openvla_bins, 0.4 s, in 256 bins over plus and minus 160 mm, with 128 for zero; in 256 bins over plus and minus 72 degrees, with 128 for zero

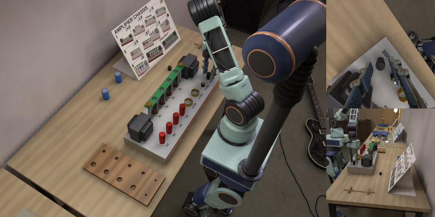R 232 -181 1550, -1 62 79, 58 64 -50, 42. Base. Camera 2040, 0 -62 -79

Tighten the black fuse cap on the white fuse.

128 127 128 128 78 65 77 128 128 128
